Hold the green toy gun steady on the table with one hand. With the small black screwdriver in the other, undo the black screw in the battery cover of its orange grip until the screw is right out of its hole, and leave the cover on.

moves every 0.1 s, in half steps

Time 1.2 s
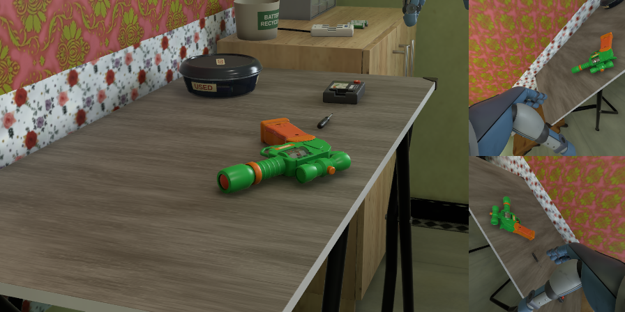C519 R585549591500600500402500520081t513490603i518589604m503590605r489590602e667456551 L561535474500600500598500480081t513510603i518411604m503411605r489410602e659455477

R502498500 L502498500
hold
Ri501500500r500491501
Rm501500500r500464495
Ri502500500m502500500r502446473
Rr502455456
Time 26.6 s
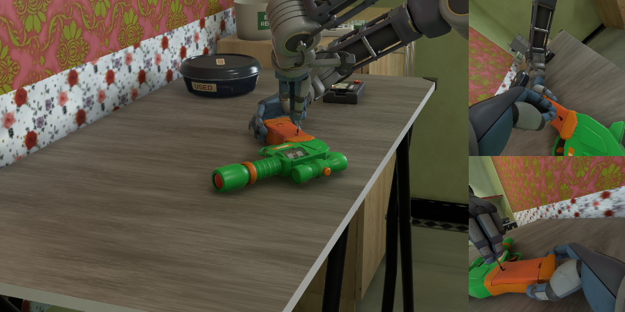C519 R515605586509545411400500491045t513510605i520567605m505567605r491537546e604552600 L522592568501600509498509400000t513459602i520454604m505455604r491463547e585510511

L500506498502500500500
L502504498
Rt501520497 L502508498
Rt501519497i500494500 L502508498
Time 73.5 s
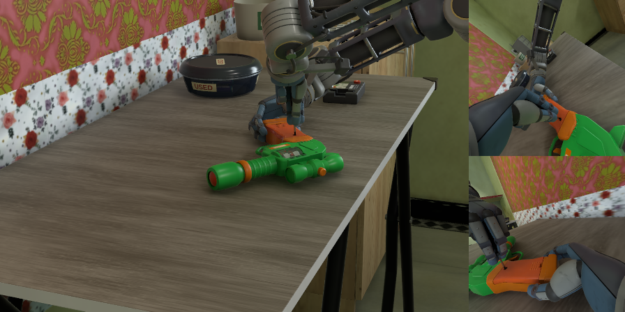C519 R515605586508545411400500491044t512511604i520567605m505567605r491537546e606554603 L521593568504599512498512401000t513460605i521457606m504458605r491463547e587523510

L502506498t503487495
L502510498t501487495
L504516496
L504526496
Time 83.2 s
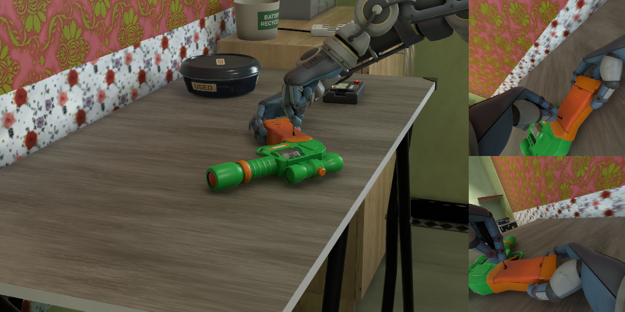C519 R515605586509545411400500491044t513511604i519567605m505568605r491537546e606555602 L523593570488599497598512518000t513459604i521456606m504459605r491463547e633535560

L500506496
R502496500 L500498498
L502492500
L502488498500504498500
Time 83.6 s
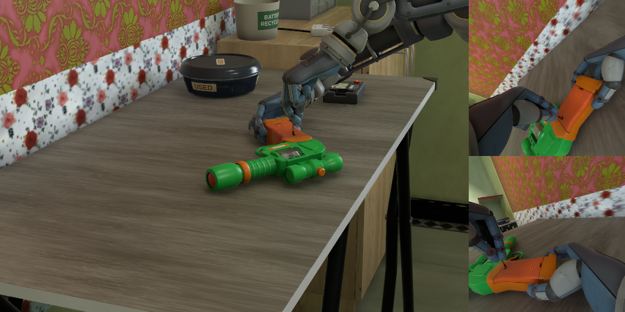C519 R515605586509545411400500490044t513511604i519567605m505567605r491537546e606554602 L522592570490599497598510518000t513459604i521456606m504458605r491463547e632535559

L502488498500524500500t500492497i498506498m501503498
L502494496500544500500
Rt501519497i500493500 L502498494500554500500
L502500494500556500500t500491497m500504498
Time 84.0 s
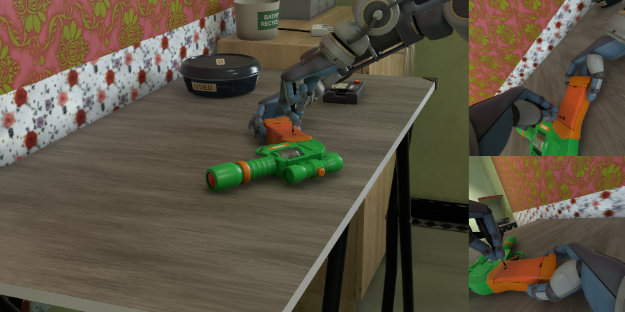C519 R515604586509545411400500491044t513511604i520567605m505567605r491537546e606554602 L522591569490600500598510485000t514459604i521455606m505458605r491463547e628520551

L502498496500556500500
L502496498500558500500t500489496i497508497m499505497e426436393
Rt501518497 L502496498500558500500t500488495
L502498498500558500500e429478401
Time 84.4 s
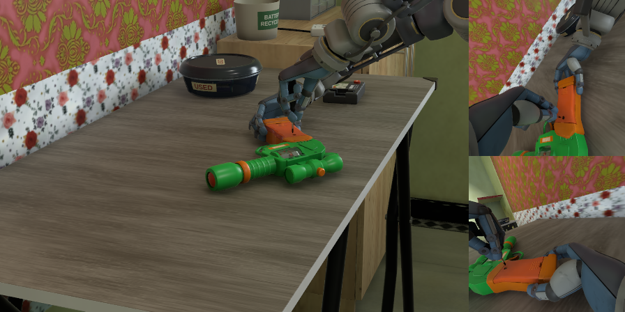C519 R515605586508545411400500491044t513511604i520567605m505567605r491537546e606554603 L522591568491599503583510446000t513459604i521455606m504458605r491463547e613505528

L500498498500566500500
Rt501517497 L500500498502580498500
L498498496502588500500
L498500496502584500500t501489496
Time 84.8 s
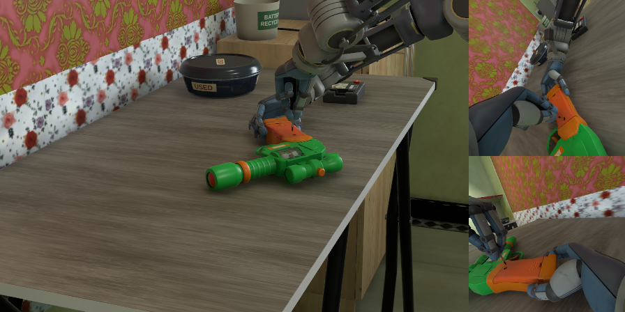C519 R515605586508545411400500491044t513511604i520567605m505567605r491537546e606554603 L522590568494599509539510408000t513459604i521455606m504458605r491463547e598507510

L500500498500572498500
L500502496500558498500t501490496m501504498
Ri500494500m500493499 L500502498500542500500t500492497i498507498
L502500498500524500500
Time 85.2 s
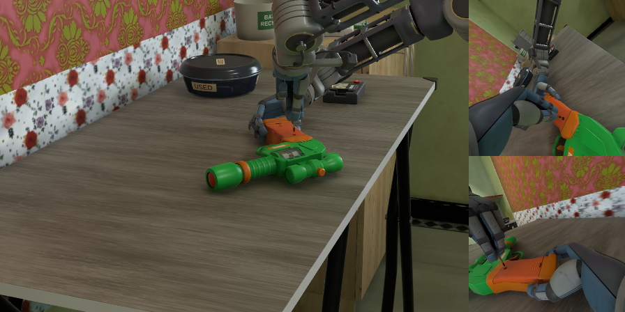C519 R515605586508545411400500491044t513511604i520567606m505567605r491537546e606554602 L521591568498599510501510400000t514459604i521455606m505458605r491463547e589517507

L502498500500512500500t500492497
Lm500503498
hold
R502498498t500516498
hold
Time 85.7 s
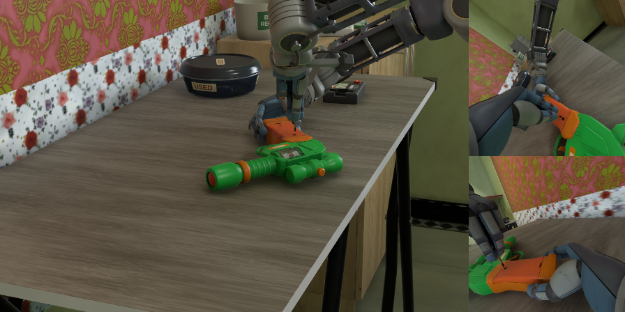C519 R515605586508545411400500491044t513511604i520567606m505567605r491537546e606554603 L521591568499599510497510401000t514460605i522455606m505458605r491463547e588519507

L502500498
L502504496500500504500
L502508496
L502506498
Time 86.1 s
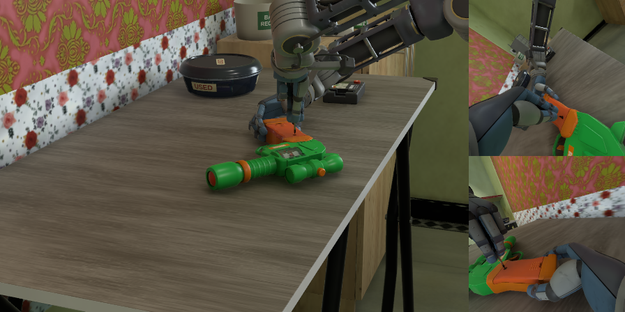C519 R515605586508545411400500491044t513510604i520567606m505567605r491537546e606554603 L521592568497599510497510401000t514460604i522455606m505458605r491463547e588519506

L500504498
L502506498
Rt502517497i499494499 L502506500
Lt500490496i497508497m499504498
